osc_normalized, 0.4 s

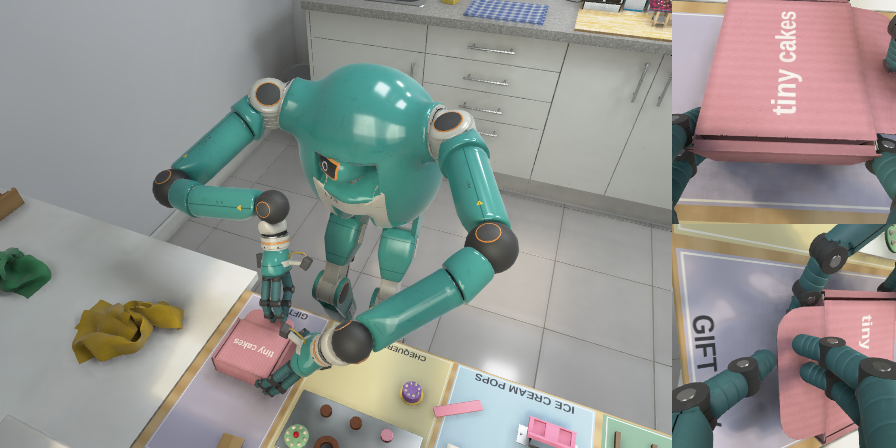R 501 -7 56, 47 24 -85, 87 2 49, 14, tips 0 -15 146, 12 14 146, -12 19 146. L 596 36 28, 1 -71 -71, -100 0 -1, 104, tips 0 62 146, 12 -59 147, -12 -59 147. Base. Camera 1040 400 931, -66 -32 -68, -40 91 -4

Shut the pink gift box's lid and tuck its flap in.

[0.015, -0.001, -0.058, 0.003, 0.173, -0.001, 0.79, 0.000, 0.000, 0.000, 0.000, 0.000, 0.000, 0.000, -0.014, 0.002, 0.000, 0.000, 0.000, 0.000, 0.000, 0.000, -0.41, 0.000, 0.000, 0.000, 0.000, 0.000, 0.000, 0.000, 0.000, 0.000, 0.000, 0.000, 0.000]
